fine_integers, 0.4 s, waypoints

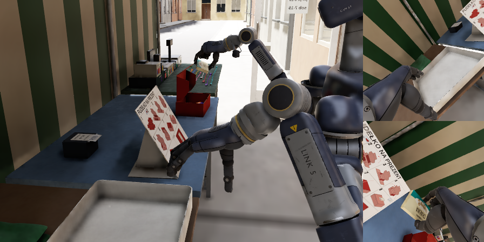R 553 -526 1169, 47 -35 -81, 88 29 39, 32, tips 15 15 125, 15 80 126, 7 45 63, -10 42 56, -22 42 51. L 331 328 1075, 21 0 -98, -98 5 -21, 96, tips 15 11 123, 21 -104 125, 4 -105 126, -12 -105 122, -28 -104 102. Base. Camera 175 926 1398, 30 -90 -31, -95 -31 -1
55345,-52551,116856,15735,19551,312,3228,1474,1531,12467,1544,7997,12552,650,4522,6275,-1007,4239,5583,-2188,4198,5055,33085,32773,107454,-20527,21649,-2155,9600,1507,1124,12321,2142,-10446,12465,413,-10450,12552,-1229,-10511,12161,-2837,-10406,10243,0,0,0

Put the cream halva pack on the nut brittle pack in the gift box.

55385,-52479,116897,15730,19549,288,1725,1547,2711,12341,1625,6917,12416,654,4488,6264,-1056,4193,5639,-2129,4149,5089,33129,32832,107417,-20539,21663,-2169,9600,1501,1124,12320,2135,-10458,12429,415,-10434,12554,-1226,-10527,12157,-2846,-10419,10255,-4220,-4810,-211
